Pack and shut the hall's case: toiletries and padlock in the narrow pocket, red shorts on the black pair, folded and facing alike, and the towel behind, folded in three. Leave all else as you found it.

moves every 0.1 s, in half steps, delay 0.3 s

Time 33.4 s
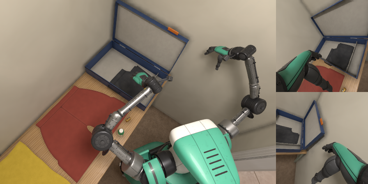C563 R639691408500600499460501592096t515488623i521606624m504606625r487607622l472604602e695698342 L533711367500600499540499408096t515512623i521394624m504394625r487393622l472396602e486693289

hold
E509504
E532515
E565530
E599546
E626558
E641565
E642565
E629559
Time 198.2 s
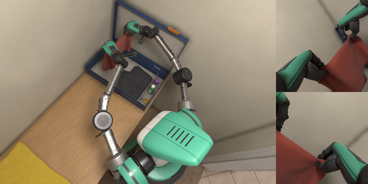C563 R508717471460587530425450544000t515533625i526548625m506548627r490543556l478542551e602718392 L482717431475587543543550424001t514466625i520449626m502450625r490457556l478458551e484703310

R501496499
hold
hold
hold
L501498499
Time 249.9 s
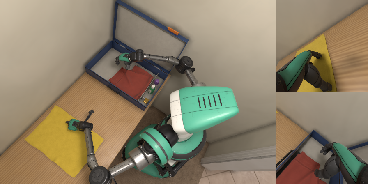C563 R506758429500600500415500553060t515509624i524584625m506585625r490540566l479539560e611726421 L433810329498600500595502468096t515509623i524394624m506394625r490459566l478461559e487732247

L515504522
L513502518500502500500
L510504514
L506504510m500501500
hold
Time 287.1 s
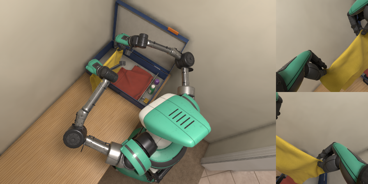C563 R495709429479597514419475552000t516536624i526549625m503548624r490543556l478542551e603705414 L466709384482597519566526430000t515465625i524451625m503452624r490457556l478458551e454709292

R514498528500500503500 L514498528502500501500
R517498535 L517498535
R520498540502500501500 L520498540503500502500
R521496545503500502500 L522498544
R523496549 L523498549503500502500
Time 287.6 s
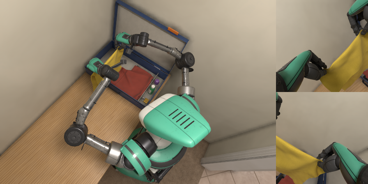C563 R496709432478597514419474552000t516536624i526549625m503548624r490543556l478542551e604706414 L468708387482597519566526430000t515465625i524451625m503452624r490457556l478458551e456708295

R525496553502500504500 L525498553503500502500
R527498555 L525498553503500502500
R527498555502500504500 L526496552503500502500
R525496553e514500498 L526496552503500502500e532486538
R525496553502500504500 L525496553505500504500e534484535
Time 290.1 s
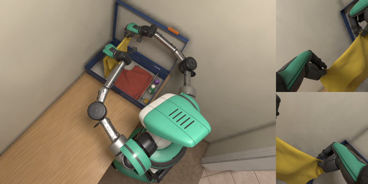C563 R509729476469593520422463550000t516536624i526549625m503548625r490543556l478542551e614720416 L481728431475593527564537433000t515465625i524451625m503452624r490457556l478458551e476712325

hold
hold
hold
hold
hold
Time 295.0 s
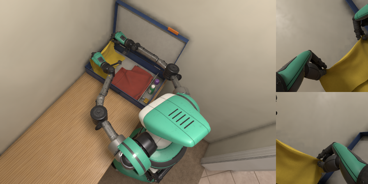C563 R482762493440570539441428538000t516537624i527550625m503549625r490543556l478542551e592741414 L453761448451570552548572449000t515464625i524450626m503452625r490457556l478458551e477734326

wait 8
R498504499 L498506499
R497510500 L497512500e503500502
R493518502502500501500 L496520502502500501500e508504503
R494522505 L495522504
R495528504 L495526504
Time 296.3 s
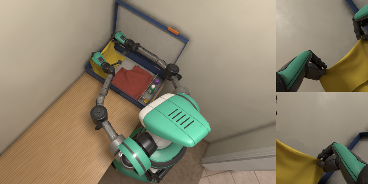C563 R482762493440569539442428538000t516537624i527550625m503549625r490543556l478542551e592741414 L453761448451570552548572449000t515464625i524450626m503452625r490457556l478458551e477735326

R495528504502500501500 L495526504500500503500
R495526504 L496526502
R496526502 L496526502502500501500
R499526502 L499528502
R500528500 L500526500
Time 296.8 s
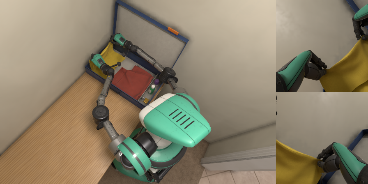C563 R481768494439569539442427537000t516537624i527550625m503549625r490543556l478542551e586749411 L452767449450569553547573450000t515464625i524450626m503452625r490457556l478458551e479737327

R500526500 L501526498
R498522499 L501522498e506522499
R500518500 L500518500
R500512500 L498514499
hold
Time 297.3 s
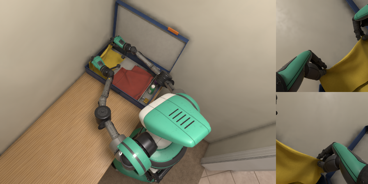C563 R480775494439569539442427537000t516537624i527550625m503549625r490543556l478542551e582754407 L451775449450568553547573450000t515464625i524450626m503452625r490457556l478458551e482741328

R501502498
hold
hold
hold
hold
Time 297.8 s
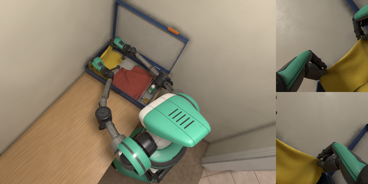C563 R480778494439569539442427537000t516537624i527550625m503549625r490543556l478542551e580755406 L451778449450568553547573450000t515464625i524450626m503452625r490457556l478458551e483744328

hold
hold
hold
hold
hold
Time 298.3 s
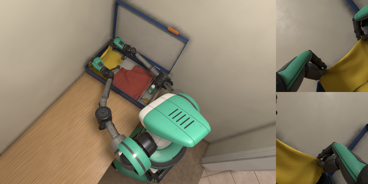C563 R480778494439569539442427537000t516537624i527550625m503549625r490543556l478542551e580756406 L451778449450568553547573451000t515464625i524450626m503452625r490457556l478458551e483744328

hold
R505498496 L505500496
R509500494 L509502494
R515502493 L514502491498500499500
R516502489498500499500 L516502489
R518500489 L518504489497500498500
R519502487498500496500 L519504487497500498500
R521506485496500495500 L522504487495500496500
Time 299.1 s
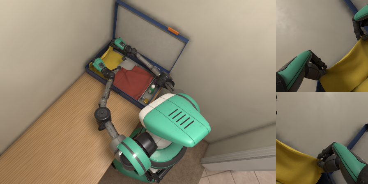C563 R482778493439569539442427537000t516537624i527550625m503549625r490543556l478542551e583757407 L453778448450569553547573450000t515464625i524450626m503452625r490457556l478458551e482744327

R522506484495500494500 L523506485495500494500
R521508481495498494500e545440526 L525508486495500494500
R525508483493498492500e537424524 L523510485493500492500
R526514485493500490500 L523512485490500493500
R526514485493500490500 L523512485490500493500
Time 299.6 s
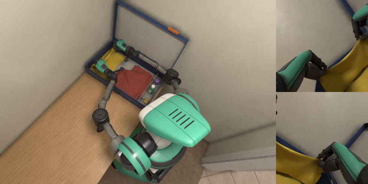C563 R487780489442572538439431539000t516537624i527550625m503549625r490543556l478542551e595752411 L459780445453572550550569448000t515464625i524450625m503452625r490457556l478458551e479744325

R526518485493500490500 L523514485490500493500
R523518485492500487500 L522514487492500491500
R521518488492498487500 L521514488492500491500e497496498
R518516489493498490500 L520514490492500491500
R518518489493500490500 L517516490490500493500
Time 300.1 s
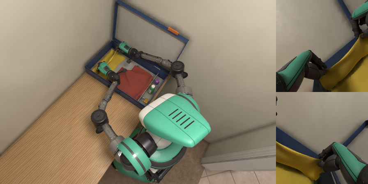C563 R494783485448578533434438543000t516537624i527550625m503549625r490543556l478542551e602735416 L465783441458579544554561443000t515464625i524450625m503452625r490457556l478458551e477745324

R517516490494500488500 L517516490490502493500
R514516491494500488500 L514516491492500491500
R513518492493500490500 L512518491492500491500
R512518491493500490500 L513520492492500491500
R513520492493500490500 L513518492492500491500
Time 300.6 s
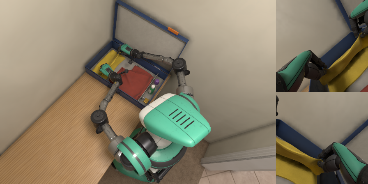C563 R499788483456585528428447546000t516537624i527550625m503549625r490543556l478542551e603726417 L470788438464585538558553438000t515464625i524451625m503452625r490457556l478458551e477745323

R510518493493500490500 L512518494492500491500
R509518494494500488500 L509518494490500493500
R508518496494500488500 L508518496490500493500
R508518496493500490500 L508516496492500491500
R505518496493500490500 L508516496492500491500
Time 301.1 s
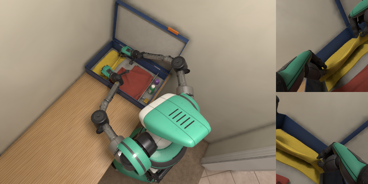C563 R502793480463590523424457549000t516537624i527550625m503548625r490543556l478542551e601722417 L474793436471590532562543434000t515464625i524451625m503452624r490457556l478458551e478747323

R504516498494500491500 L505516496492500491500
R504514498494500491500 L504518498490500493500
R504516498494500491500 L503516500492500494500
R504514498494500491500 L503514500493500492500
R504514498494500491500 L504512498493500492500
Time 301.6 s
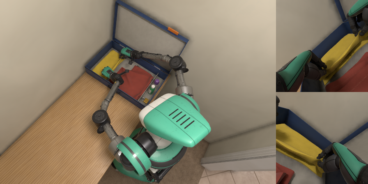C563 R504798480472594518421467551000t516537624i527550625m503548624r490543556l478542551e597720416 L475798435478594524565533432000t515464625i524451625m503452624r490457556l478458551e479748324

R501512498496500492500 L504512498494500495500
R503510500498500493500e493506500 L503510500495500496500
R503508500496500495500e497508500 L501508498496500495500
R503508500496500495500e497508500 L501506498496500495500e500494503
R501506498498500496500e497506500 L501506498495500496500
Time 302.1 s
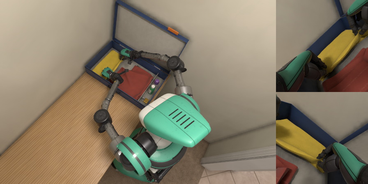C563 R505802479479597513418475552000t516537624i527550625m503548624r490543556l478542551e593719416 L477802434483597518567525430000t515464625i524451625m503452624r490457556l478458551e481748326

R500504500e501504498 L500504500
Re500504500
R500500500498500499500
hold
hold
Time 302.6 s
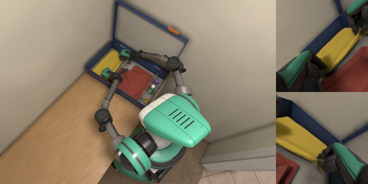C563 R506804479482598511418479553000t516537624i527550625m503548624r490543556l478542551e593721416 L477804434486598515567521429000t515464625i524451625m503452624r490457556l478458551e482748327

R501500498
hold
Rt502524490i494489495m502492495 Lt503474489i496512495m502509495r500500501l500501501
Rt500512495i496497498m503501498r500499504l501498502 L501500498t502486494i499502498m502499498r500502503l500500502
Rt499497499i499510500m502512500r500498508l501498506 Lt501501498i500489501m502487500r500501505l501503505
Rt499490500i499516501m501517501r500498506l501498507 Lt499508500i500483501m500484501r500502505l501502507
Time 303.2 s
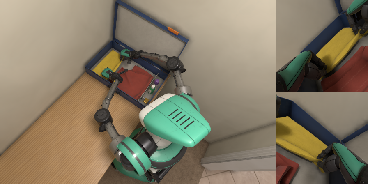C563 R506804479483598511418480553000t516537624i527550625m503548624r490543556l478542551e593721416 L477804434486598515567521429000t515464625i524451625m503452624r490457556l478458551e482748327

Rt498488501i499513499m500517502 Lt500510500i500483500m500483502r500501504
Rt499491501i498510499m500510501r500500502l500499503 Li500488499m500491501r500500502l500500504
Rt500497500i499503499m500503500r500500502l500500502 Lt500503500i500497499m499497500r500500502
Rm500499500r500500502 Lr500500502
R501500498t500501500i500499501r500500502e504504501 Lr500500502
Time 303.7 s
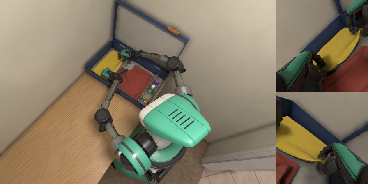C563 R506804479483598511418480553020t515530624i525564626m506565625r490540563l479539558e593721416 L477804434486598515567521429019t515470624i524437626m507436625r490459562l478461558e482748326

Re506502499 L503498500r500500502
R504500498i500499500 L504498498
R504498498e507500500 L504500498r500501501
R504498498e509502502 L502500497r500501501
R504498498e506502502
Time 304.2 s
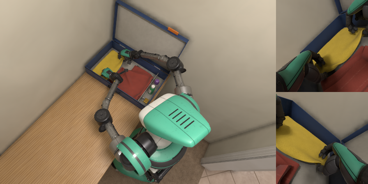C563 R506804478483598511418480553025t515527624i523567626m506567625r490540566l479539560e593722416 L477804434486598515567521429025t515473624i524433625m506433625r490459565l478460559e482748326

Re508500499 L504498498
R502498497
L504500498
Re508502499 L501500498
R501498498 L501500498
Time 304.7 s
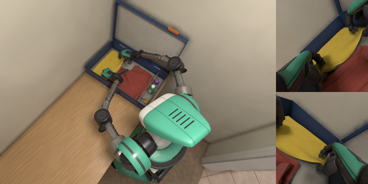C563 R507804478483598511418479553024t515527624i523566625m506567625r490540566l479539560e595722416 L478804434485598515567521429025t515473624i524433625m506433625r490460566l478460559e482748326

hold
hold
hold
R500488500500500497500 L501488498
R500476500498500496500e506490499 L502474497
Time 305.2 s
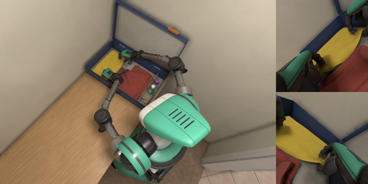C563 R507804478483598511418480553024t515527624i523566625m506567625r490540566l479539560e596722416 L478804433486598515567521429025t515473624i524433625m506433625r490460566l478460559e482748326

R500460497496500495500e510486500 L504460495
R502454494494500491500e510486500 L506452492500502500500
R499446494494500491500e508482499 L507446490
R501446496494500491500e508484499 L507446488
R502448494494500491500e507488500 L505450484498502499500
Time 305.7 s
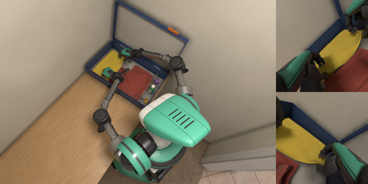C563 R507799477486599509417483553024t515527624i523566625m506567625r490540566l479539560e597721416 L479798433486598515567521429025t515473624i524433625m506433625r490460566l478460559e480747326

R501446496494500491500e504484498 L506448482
R502446494494500491500e500480497 L507448480500502500500
R500446493496500492500 L507450480500502500500
R500450493495500494500 L503452482
R501456496495500494500 L505458484498502499500
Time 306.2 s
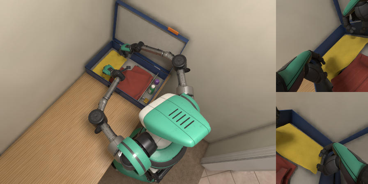C563 R508785476494600504416493554024t515527624i523566625m506567625r490540566l479539560e599716416 L481785429486598516566521428025t515473624i524433625m506433625r490460566l478460559e475742323

R500464497496500495500 L504466488
R501474498498500496500 L504476491500502500500
R501486498 L502486494
L501494498
hold
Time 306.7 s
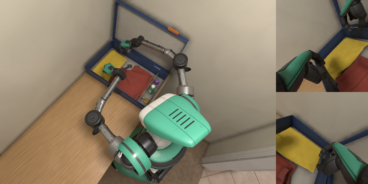C563 R508774475499600500416499554024t515527624i523566625m506567625r490540566l479539560e598712415 L482774425487598516565521427025t515473624i524433625m506433625r490460566l478460559e471737320

hold
R502488494500502500500t500497500i500503500m500503500 L492492487t500503500i500497500m500497500
R505472486502504501500t500491500i500509500m500508500 L484480471t500509500i500491500m500491500
R505454479503506502500t500486500i500514500m500513500 L474470454t500514500i500486500m500486500e463486463
R505444474502508504500t500489500 L470464443t500517500i500483500m500483500e457482454
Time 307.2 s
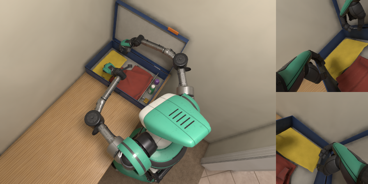C563 R508773475500600500416500554024t515527624i523566625m506567625r490540566l479539560e598711415 L482773425487598516564521426025t515473624i524433625m506433625r490460566l478460559e471737320

R507436470502510504500 L463462433t500518500i500483500m500483500
R508432469502512504500 L457466426498498499500t500518500i499483500m500483500
R506428465505514504500 L451474422500496500500t501515500i499486500m500483500
R504430464505518504500 L448484419t500515498i500486499m500485500
R504432461506520505500e524474488 L446490418502496501500i500491499e463494416
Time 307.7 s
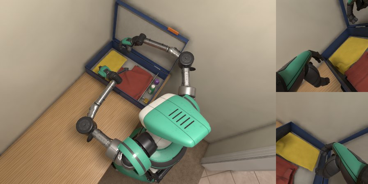C563 R510760469497600502420496560051t515514624i523580625m506580626r490540566l479539560e604704414 L475765411486598516565521427068t515494625i524411626m506411625r490460566l478460559e462734310

R504432461506524505500e524484491 L444492417500496503500i500495499
R502432460508524506500 L447492416499494502500
R501432461508526506500 L447492416500494500500
R502434460506526505500 L446494418500494500500
R502434460506526505500 L444494417502496501500
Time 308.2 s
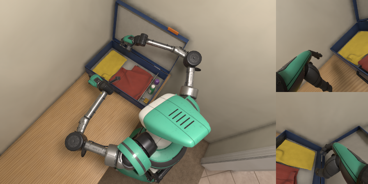C563 R511742460494599509432489573052t515513624i523580625m506580626r490540566l479539560e611697411 L461761390484597517567524429096t515512623i524394624m506394625r490460566l478460559e452733289

R501436461506524505500 L448492419502496501500
R500440463506522505500e493464480 L451492424502496501500
R502448467506520505500 L457492436499496502500e506484425
R503456472505518504500 L464496444499496502500
R501466478503514502500 L472494457
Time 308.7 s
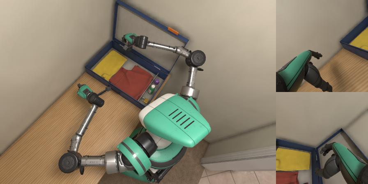C563 R511725450491598517451481585052t515513624i523580625m506580626r490540566l479539560e613690407 L448759369483597518570525433096t515512623i524394624m506394625r490460566l478460559e449733265

R499472484502510501500 L478498469500498500500
L487498483
R501494498 L495498494
hold
hold
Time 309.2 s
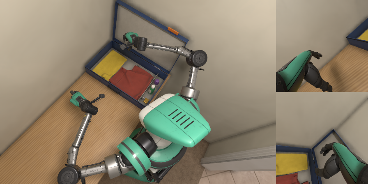C563 R511716445491597522463476590052t515513624i523580625m506580626r490540566l479539560e611684403 L440758357481597518571526434096t515512623i524394624m506394625r490460566l478460559e451730249

R500500500502500501500
hold
hold
hold
hold
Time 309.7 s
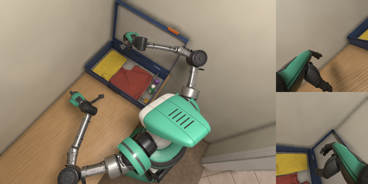C563 R511716445491597522463476590052t515513624i523580625m506580626r490540566l479539560e611683403 L440758357481597518571526434096t515512623i524394624m506394625r490460566l478460559e451730248

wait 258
R500500500t500501500i500499500m500499500 L502500501t500498501i500501500
R498508506498496499500t500503500 L508500513t500488502i500506501m500506500
R498520513497492498500t501510499i500496500m500496499r500500499l500500499 L514502525498500499500t500483502i500511501m500511500
R499532522497488498500t500502500i500499500m500499500r500499500l500499500 L522504538498502499500i500514501m500512500
R498540526495486496500t500508499i500496500m500495499r500500499l500500499 L526504546497502498500t500490500i500512500m500512500
R499544529495484496500t499497500i500499500m500500501r500500501l501500500 L528504556497502498500t500491500i500511500m500512500
R496550532495482496500e503520512 L534504562497502498500t500496500i500511500m500512500
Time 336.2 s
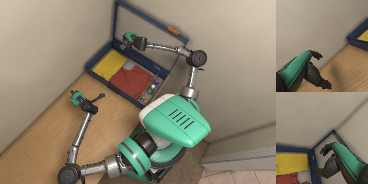C563 R511717446491597521461477589047t515517624i523579625m506579625r490540566l479539560e611685404 L441758359482597517571525434087t515502625i523401625m506400625r490460566l478460559e451731252

R496556536495480496500t500495501m500502500l500500501 L538506570498504496500t500496500i500504500m500506500
R494560538494478495500 L541506575498504496500i500504500m500505500e503500584
R495564541494478495500 L540508577497502498500i500502500m500503500
R496562542494478495500 L542506578497502498500t500498500
R496564542492476497500 L543508576495504496500t500497500
